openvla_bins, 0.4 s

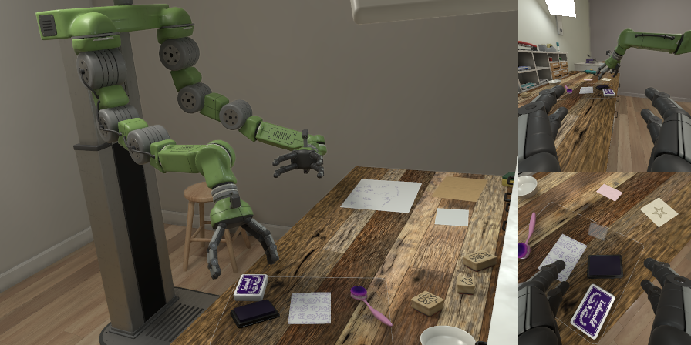R -32 200 1092, 28 91 -30, -94 18 -30, 114, tips 18 -65 147, 18 65 146, -18 65 147, -18 -65 147. L 115 -10 1501, -30 31 -90, -95 -1 31, 117, tips 18 66 147, 18 -67 147, -18 -66 147, -18 66 147. Camera 627, -9 -95 -31

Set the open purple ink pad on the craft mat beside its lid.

done
